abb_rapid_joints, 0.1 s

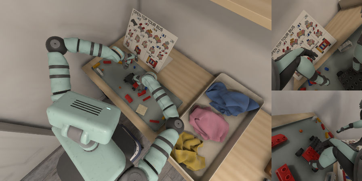R joints 93 17 -69 75 106 -65 1, 493 168 57, -1 0 -100, 3 100 0, 26, tips 13 20 104, 19 58 105, 6 58 105. L joints -42 137 49 110 89 -47 78, 551 277 138, 1 0 -100, -100 1 -1, 73, tips 13 4 104, 20 -83 105, 5 -82 105. Torso joints 155. Base. Camera 227 -146 897, 24 31 -92, 72 -69 -4
T_ROB_R: MoveAbsJ [93.0,17.0,-68.8,74.6,105.9,-64.7,1.3], vmax, fine, tool0;
T_ROB_R: g_MoveTo 25.6;
T_ROB_R: Set_thumb [12.5,20.0,104.1];
T_ROB_R: Set_index [19.2,58.1,105.1];
T_ROB_R: Set_middle [5.7,58.3,104.8];
T_ROB_L: MoveAbsJ [-42.0,136.9,49.3,110.1,89.2,-47.3,78.4], vmax, fine, tool0;
T_ROB_L: g_MoveTo 73.4;
T_ROB_L: Set_thumb [12.7,3.7,104.3];
T_ROB_L: Set_index [20.3,-82.7,105.4];
T_ROB_L: Set_middle [5.2,-81.9,105.1];
Set_torso [154.5];
Set_base [0.0,0.0,0.0];

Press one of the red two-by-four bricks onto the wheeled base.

T_ROB_R: MoveAbsJ [92.0,16.5,-69.2,73.9,105.1,-64.1,0.5], vmax, fine, tool0;
T_ROB_R: g_MoveTo 11.1;
T_ROB_R: Set_thumb [15.5,47.1,94.4];
T_ROB_R: Set_index [17.8,43.5,100.9];
T_ROB_R: Set_middle [4.9,44.7,99.9];
T_ROB_L: MoveAbsJ [-42.2,137.0,49.4,109.7,89.4,-47.1,78.1], vmax, fine, tool0;
T_ROB_L: Set_thumb [12.7,4.3,104.3];
T_ROB_L: Set_index [20.2,-81.8,105.4];
T_ROB_L: Set_middle [5.1,-82.1,105.1];
